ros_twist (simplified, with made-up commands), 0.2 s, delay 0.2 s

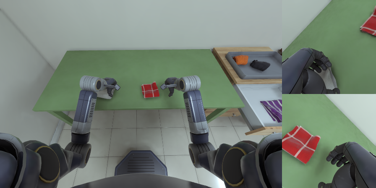R 512 -176 920, 0 0 -100, 99 14 0, 52, tips 15 13 124, 21 80 125, 4 81 126, -13 81 122, -27 83 109. L 510 180 918, 0 -1 -100, -99 17 0, 52, tips 15 -13 124, 21 -81 125, 4 -80 125, -13 -81 121, -27 -83 109. Base. Head 0 56. Camera 104 1 1490, 56 0 -83, 0 -100 0

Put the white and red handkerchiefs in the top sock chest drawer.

right_twist: {linear: {x: 0.000, y: 0.000, z: 0.000}, angular: {x: 0.00, y: 0.00, z: 0.00}}
right_gripper: {position: 0.052}
right_thumb: {thumb_x: 0.000, thumb_y: 0.000, thumb_z: 0.000}
right_index: {index_x: 0.000, index_y: 0.000, index_z: 0.000}
right_middle: {middle_x: 0.000, middle_y: 0.000, middle_z: 0.000}
right_ring: {ring_x: 0.000, ring_y: 0.000, ring_z: 0.000}
right_little: {little_x: 0.000, little_y: 0.000, little_z: 0.000}
left_twist: {linear: {x: 0.000, y: 0.000, z: 0.000}, angular: {x: 0.00, y: 0.00, z: 0.00}}
left_gripper: {position: 0.052}
left_thumb: {thumb_x: 0.000, thumb_y: 0.000, thumb_z: 0.000}
left_index: {index_x: 0.000, index_y: 0.000, index_z: 0.000}
left_middle: {middle_x: 0.000, middle_y: 0.000, middle_z: 0.000}
left_ring: {ring_x: 0.000, ring_y: 0.000, ring_z: 0.000}
left_little: {little_x: 0.000, little_y: 0.000, little_z: 0.000}
cmd_vel: {linear: {x: -0.004, y: 0.134}, angular: {z: 0.00}}
head: {pan: 0.00, tilt: 0.00}
